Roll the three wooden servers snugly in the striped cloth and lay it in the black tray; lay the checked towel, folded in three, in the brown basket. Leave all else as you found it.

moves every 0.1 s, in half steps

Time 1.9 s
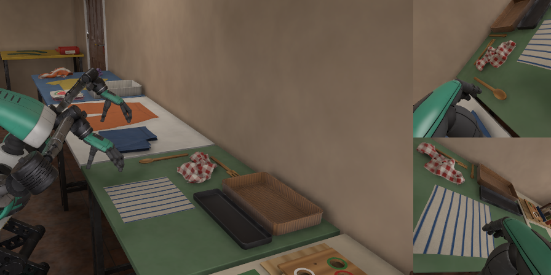C519 R415647597500600500600500504096t515488623i521606624m504606625r487607622l472604602e388616512 L403634697501600500400501494096t515512623i521394624m504394625r487393622l472396602e322641724

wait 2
Li501500500r500511501l500502501
Li502500500m501500500r500542494l502524507
Li502500500m502500500r502564467l506554496
Lr503552448l507561468
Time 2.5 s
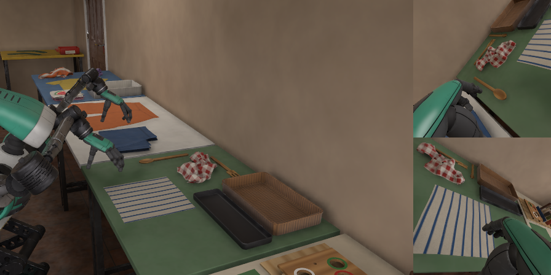C519 R415647597500600500600500504096t515488623i521606624m504606625r487607622l472604602e388616512 L403634697501600500400501494096t515512623i523395624m505394625r488437614l474422609e322641724

Lr502524456l504538454
Ll502512463
Lr500500495l500500483
Lr500499495l501500494
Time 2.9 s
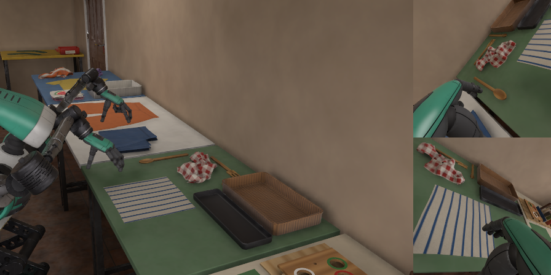C519 R415647597500600500600500504096t515488623i521606624m504606625r487607622l472604602e388616512 L403634697501600500400501494096t515512623i523394624m506394625r490461570l479461562e322641724

Lr500499496
Ri501500500r500489501l500498501
Ri502500500m501500500r500458494l502476507
Rm502500500r502437467l506446496
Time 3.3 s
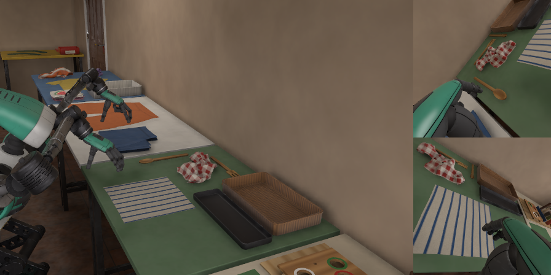C519 R415647597500600500600500504096t515488623i522605624m504606625r487591622l472598605e388616512 L403634697501600500400501494096t515512623i523394624m506394625r490460567l479461559e322641724

Rm502500500r503449447l507439468
Ri501500500r502476456l505461455
Rr501496479l501489465
Rl500501483
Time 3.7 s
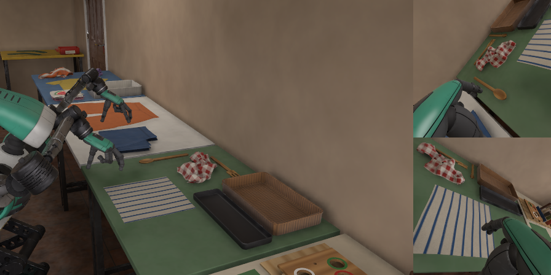C519 R415647597500600500600500504096t515488623i523605624m506606625r490540572l479538570e388616512 L403634697501600500400501494096t515512623i523394624m506394625r490460567l479461559e322641724

Ri500498501r500501495 Li501502501
R505500496t500506501i500491501m500494500l501500497 L506502501t500494501i501509501m500506500
R514500491t500511501i500486501m500488500 L513506503t500489501i500514501m500512500
R518502488t500511501i500488500m500488500r500500499 L518510503t500489501i500512500m500512500
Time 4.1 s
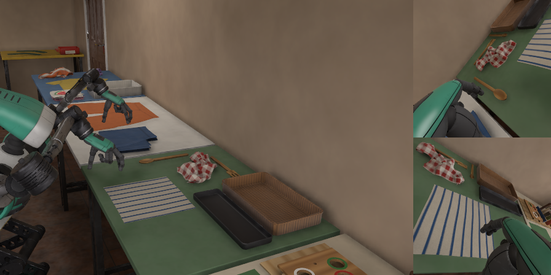C519 R416647596500600500600500504090t515493624i524596626m506600625r490540566l479539560e388616512 L405634698501600500400501494090t515507624i524404626m506400625r490460567l479461559e322640724

R517502489t500513500i500490499m500488500 L518510503t500487500i500510500m500512500
R512500493t500513500i500489500m500488500 L513506503t500487500i500511500m500512500
Rt500513500i500488500m500488500 Lt500488500i500512500m500512500
Rt500513500i500487500m500488500 Lt500487500i500511500m500512500
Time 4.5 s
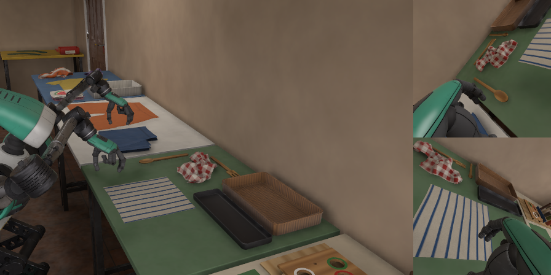C519 R419648594500600500600500505059t515509624i524582625m506585625r490540566l479539560e388618510 L407636698500600500400500494059t515491624i524418626m506415625r490460567l479461559e321639724

Rt500511500i500488500m500488500 Lt500489500i500512500m500512500
Rt500510500i500493500m500488500 Lt500490500i500505500m500511500
Rt500509500i500495500m500495500 Lt500497500i500505500m500505500
Rt500502500i500497500m500495500 Lt500498500m500503500
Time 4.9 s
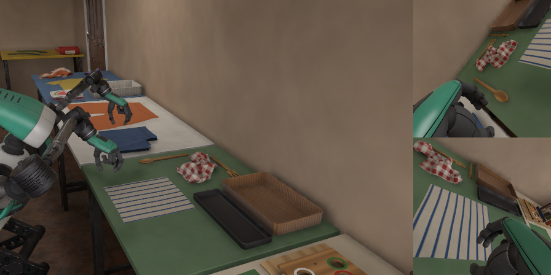C519 R419648594500600500600500504034t515522624i524571625m506571625r490540566l479539560e388618510 L407636698501600500400501494037t515480624i524428626m506428625r490460567l479461559e321639724

Rt500503500 Lt500501500i500501500
R498504501500498503500t500503499i500498499m500496499l500500499 Lt500495499i500503499m500504499r500500499
R494510502502494509500t500501500i500499500m500499500 Lt500499500i500501500m501501500
R490518503503490516500t500503500i500498500m500498500e502510493 Lt500497500i500502500m500501500
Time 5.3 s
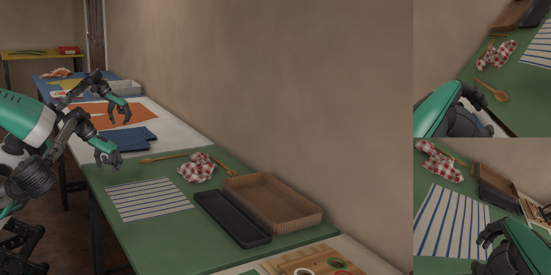C519 R418649595497600500600503506028t515525624i523568625m506568625r490540566l479539559e388618510 L407636698501600500400501494031t515477624i524431625m506431625r490460566l479461559e321639724

R487524506505486522500t501508499i500496500m500496499r500500498l500500498e501512489 Lt500499500i500499500m500499500
R482530507507482528500t500501500i500501500m501500500r500500501l500500501e503518487 Lt500499500m500499500
R476534509512478534500t500498500m500502500r500500501l500500501e503524485
R472536513516476539500r500500501e505532481
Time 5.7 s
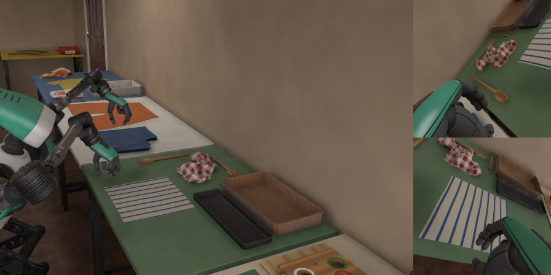C519 R414655596478597504596521519025t515528624i524567625m506567625r490540566l479539560e388622507 L407636698501600500400501494032t515477624i524430625m506430625r490460566l479461559e321639724

R467530517523474543500e505538478
R464524519530472546500e502540475
R464516519538474546500e500540474
R468506521547476547500e496544470
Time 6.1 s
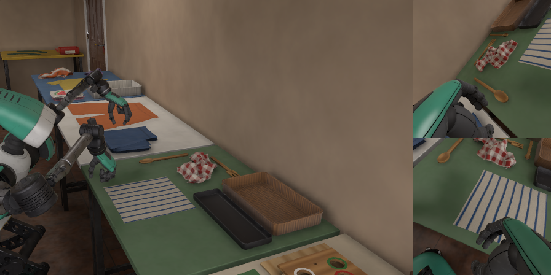C519 R406659600451586513582540540028t515525624i524569625m506569625r490540566l478539560e389630503 L407636698501600500400501494032t515477624i524430625m506430625r490460566l479461559e321639724

R478492521555480548500e495550468
R492478519562486544500e492552468
R510470515568496542500e488554466
R532460507573508541500e483552467
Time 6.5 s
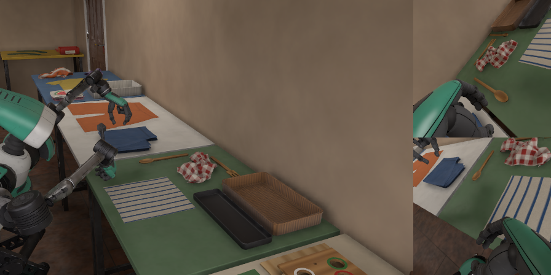C519 R402655606423551538560539569028t515525624i524569625m506569625r490540566l478539560e387640496 L407636698501600500400501494032t515477624i524430625m506430625r490460566l479461559e321639724

R561458496573522538500e478554464
R590460483572538537500e474554465
R622462472569554539500e475550469
R653450462560568551500e479538478
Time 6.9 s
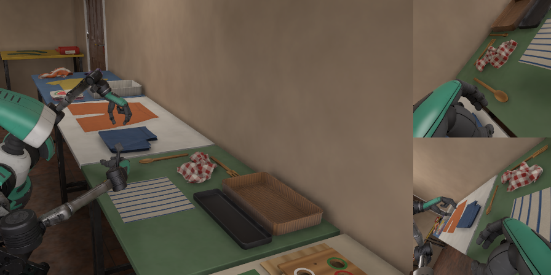C519 R420645604429503571570519569028t515525624i524569625m506569625r490540566l478539560e383650490 L407636698501600500400501494032t515477624i524430625m506430625r490460566l479461559e321639724

R679428459555576574500e490526490
R689402459557572598500e506512508
R679392456564560613500
R661400450571548618500
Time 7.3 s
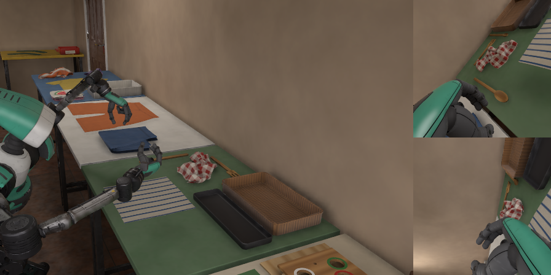C519 R459625596488443581578546543028t515525624i524569625m506569625r490540566l478539560e384653491 L407636698501600500400501494032t515477624i524430625m506430625r490460566l479461559e321639724

R642418446578538617500
R622446441583532613500
R602474442584528612500e525492531
R582500448583526608500e523488531
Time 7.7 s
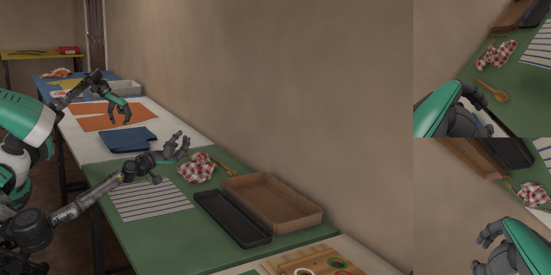C519 R489613582560428535542566563028t515525624i524569625m506569625r490540566l478539560e389651497 L407636698501600500400501494032t515477624i524430625m506430625r490460566l479461559e321639724

R561518455585524604500e521488529
R541538461583526600500e517490527
R524558463576526598500e515492524
R508566460569528593500e508492516
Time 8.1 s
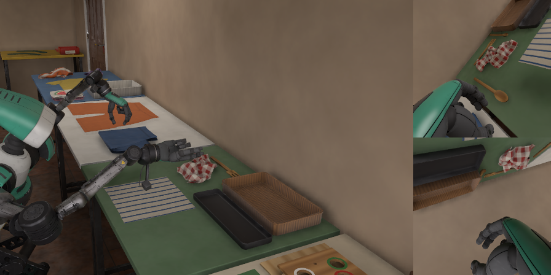C519 R499621572596473494518544588028t515525624i524569625m506569625r490540566l478539560e392649502 L407636698501600500400501494032t515477624i524430625m506430625r490460566l479461559e321639724

R493576457560528588500
R481576458552528582500
R473570460544526575500
R466560465537522568500
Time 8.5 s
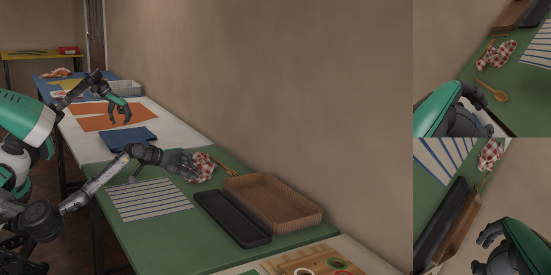C519 R496641562586545477520512597028t515525624i524569625m506569625r490540566l478539560e393649503 L407636698501600500400501494032t515477624i524430625m506430625r490460566l479461559e321639724

R463550471531520560500
R461540478525516552500
R463530484520512543500
R469520487516510536500
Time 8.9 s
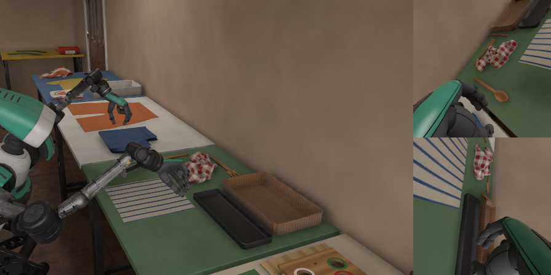C519 R487651557560578481529502596028t515525624i524569625m506569625r490540566l478539560e393649503 L407636698501600500400501494032t515477624i524430625m506430625r490460566l479461559e321639724

R477514491512508527500
R483508496507504518500
hold
R497500500
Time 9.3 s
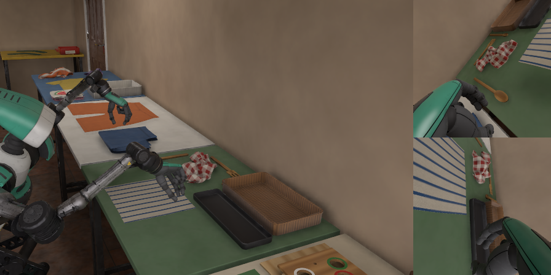C519 R483654556548587484532500595028t515525624i524569625m506569625r490540566l478539560e393649503 L407636698501600500400501494032t515477624i524430625m506430625r490460566l479461559e321639724

R500498500500500500500
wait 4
L500500503
L505502512496504501500
L509508526491508502500e510518502
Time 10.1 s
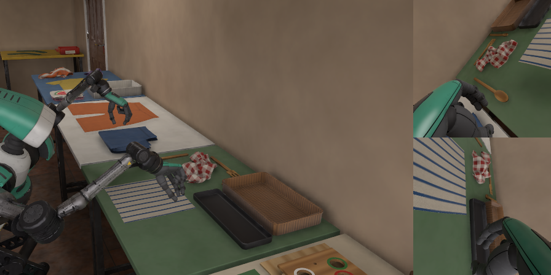C519 R483654556547587484532500595028t515525624i524569625m506569625r490540566l478539560e393649503 L408636699500600499400500495032t515477624i524430625m506430625r490460566l479461559e322640724

L517514540488512502500e514528504
L525522549486516501500e525538505
L532532554484522503500e535546505
L542546554481530502500e548548502
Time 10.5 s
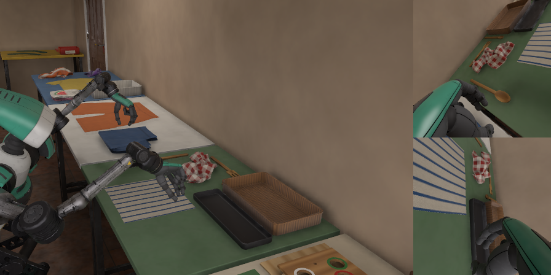C519 R483654556548587484532500595028t515525624i524569625m506569625r490540566l478539560e393649503 L412639707499600491400499504032t515477624i524430625m506430625r490460566l479461559e327647725

L552556548483536501500e557542497
L565564535484540500500e570538491
L575568519487546497500e581530485
L581566504491550495500e587518477
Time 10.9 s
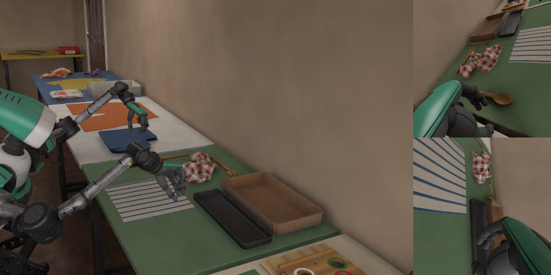C519 R483654556547587484532500595028t515525624i524569625m506569625r490540566l478539560e393650503 L425653716492597478406501535032t515477624i524430625m506430625r490460566l479461559e341655723

R497498500 L582560490496550493500e588502472
L580550478502550490500e586490466
L575538472508548488500e583480463
L570524471511544488500e577470458
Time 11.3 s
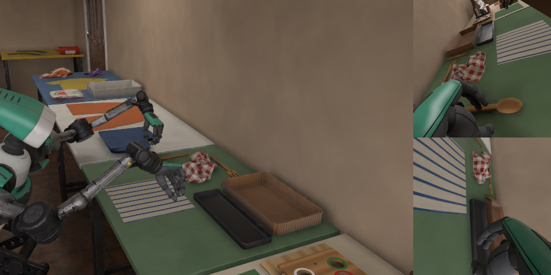C519 R483654556547586484532500595028t515525624i524569625m506569625r490540566l478539560e393650503 L440664713490597480423505563032t515477624i524430625m506430625r490460566l479461559e360654716

L559508475513540487500e565460457
L547496482514534486500e555458460
L537488488517528486500e543462464
L528486493517522489500e531466469
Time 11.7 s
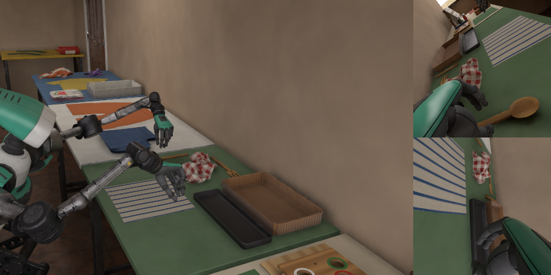C519 R483654556548586484532500595028t515525624i524569625m506569625r490540566l478539560e393649503 L453665708496600493445503584032t515477624i524430625m506430625r490460566l479461559e372646707

L519484495514518491500e522470477
L512486498508512494500e512480483
L507492499e507490489
hold
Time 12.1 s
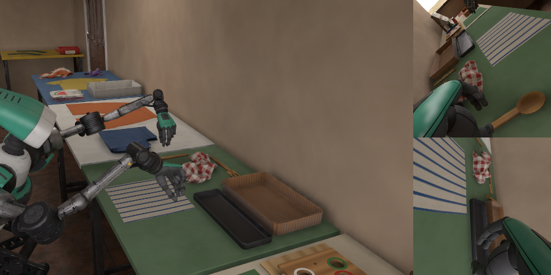C519 R483654556547587484532500595028t515525624i524569625m506569625r490540566l478539560e393650503 L456662708500600500453500588032t515477624i524430625m506430625r490460566l479461559e376641703

hold
hold
hold
L498518501
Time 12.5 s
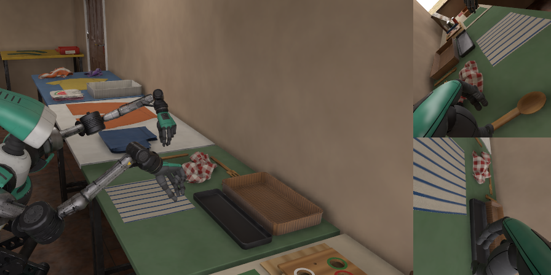C519 R483654556547587484532500595028t515525624i524569625m506569625r490540566l478539560e393650503 L456662708500600500453500588032t515477624i524430625m506430625r490460566l479461559e376641703

L500538503
L501554504502498499500
L503556503
L500550500
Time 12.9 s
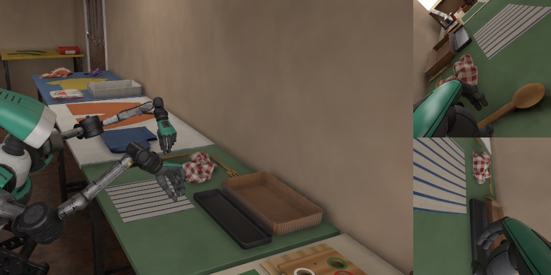C519 R483654556547587484532500595028t515525624i524569625m506569625r490540566l478539560e393650503 L457673709500600501452500588032t515477624i524430625m506430625r490460566l479461559e373647706

L500538500
L498522501
hold
hold
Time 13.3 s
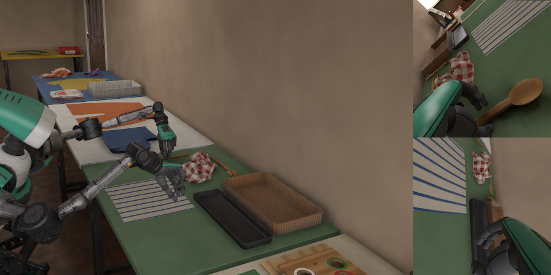C519 R483654556547587484532500595028t515525624i524569625m506569625r490540566l478539560e393650503 L456677709501600500452500588032t515477624i524430625m506430625r490460566l479461559e372649707

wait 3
L500500500
L500502500
L500504500
hold
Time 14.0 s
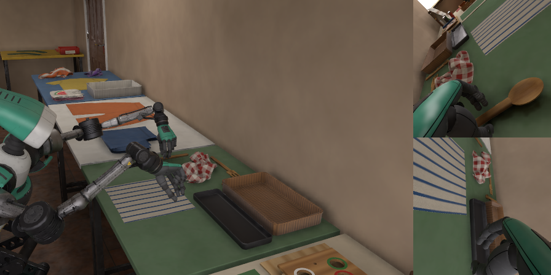C519 R483654556547587484532500595028t515525624i524569625m506569625r490540566l478539560e393650503 L457678709500600500452500588032t515477624i524430625m506430625r490460566l479461559e372650707

L500502500
L499502498
L499504498
L498504501
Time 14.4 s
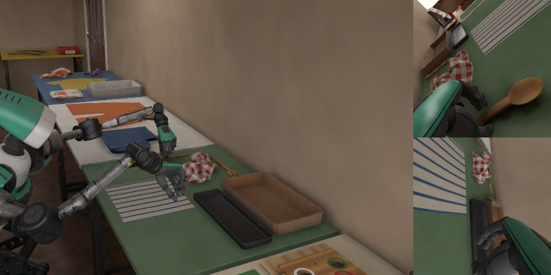C519 R483654556547587484532500595028t515525624i524569625m506569625r490540566l478539560e393650503 L457679709500600500452500588032t515477624i524430625m506430625r490460566l479461559e372650708

hold
L500502500
hold
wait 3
L499500498
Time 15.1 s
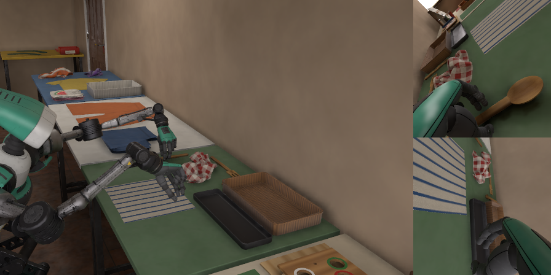C519 R483654556547587484532500595028t515525624i524569625m506569625r490540566l478539560e393650503 L457680709501600500452500588032t515477624i524430625m506430625r490460566l479461559e371650708

L500502500
L498504501
L498504501
hold
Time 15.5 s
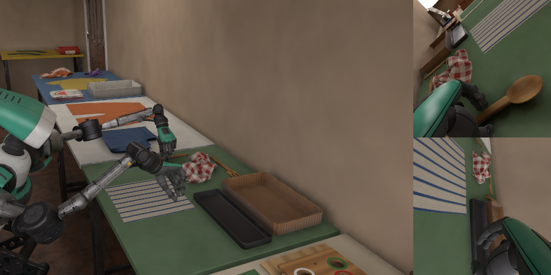C519 R483654556547587484532500595028t515525624i524569625m506569625r490540566l478539560e393650503 L457680709501600500452500588032t515477624i524430625m506430625r490460566l479461559e371651708

L499502498
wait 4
L500502500
hold
hold
L500504500
hold
hold
hold
Lt500496500i500504500m500505500
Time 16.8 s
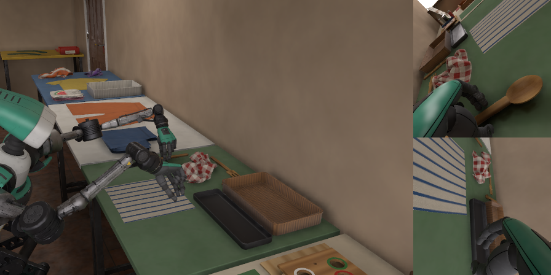C519 R483654556547587484532500595028t515525624i524569625m506569625r490540566l478539560e393650503 L457681709501600501452500588032t515477624i524430625m506430625r490460566l479461559e371651708

hold
Lt500495500i500504500m500505500
Lt500495500i500504500m500505500
L500504500t500495500i500504500m500505500
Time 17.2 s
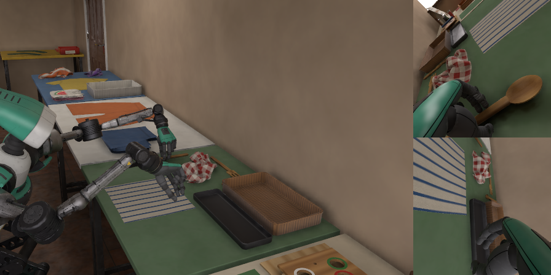C519 R483654556548587484532500595028t515525624i524569625m506569625r490540566l478539560e393650503 L456681709500600501452500588025t515475625i524434625m506435625r490460566l479461559e371651708

Lt500494500i500504500m500505500
Lt500494500i500504500m500505500
Lt500493499i500504500m500505500
Lt500492499i500504500m500505500
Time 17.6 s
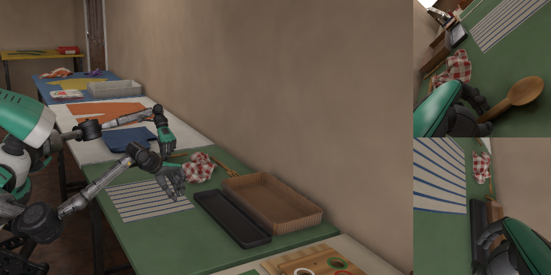C519 R483654556548586484532500595028t515525624i524569625m506569625r490540566l478539560e393650503 L456681709500600501452499588016t515472625i524440625m506441626r490460566l479461559e371651708

Lt500495499i500504500m500503500
Lt500498499i500505500m500500499
Lt500494499i500501500m500502499
Lt501488497i499502499m500505498r500500499l500499499
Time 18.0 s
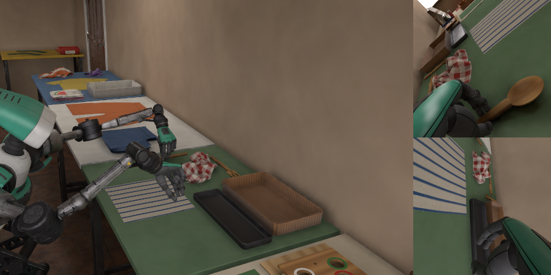C519 R483654556548587484532500595028t515525624i524569625m506569625r490540566l478539560e393650503 L456681709501600501452500588014t515472625i524442626m506443625r490460566l479461559e371651708

Lt501482495i499504497m499507497r500500497l500500497
Lt502482495i499506498m499508497l501500497
Li499506498r500500497l501500497
Lr500500497l501499498
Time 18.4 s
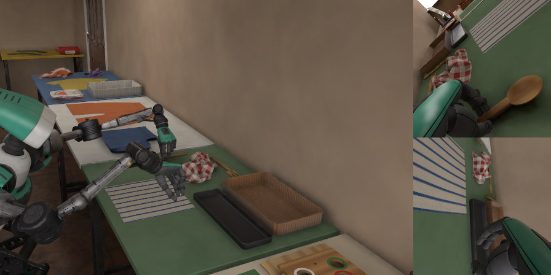C519 R483654556548586484532500595028t515525624i524569625m506569625r490540566l478539560e393650503 L456681709501600501452500588012t515470625i524442625m506443626r490460563l479461556e371651708

Ll500500498
Lr500500497l500500498
L502490499
L500468497500498500500r500499497l500499498
L499442480500490500500
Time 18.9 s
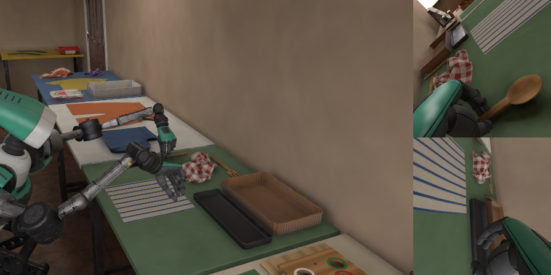C519 R483654556547587484532500595028t515525624i524569625m506569625r490540566l478539560e393650503 L457678709500600501452500588012t515470625i524442625m506443626r490460559l479460553e372650708

L495428453500476500500
L491430432500466500500t501484495m500508496r500499498l500499499
L489442421500462500500e462490526
L491458417497462500500
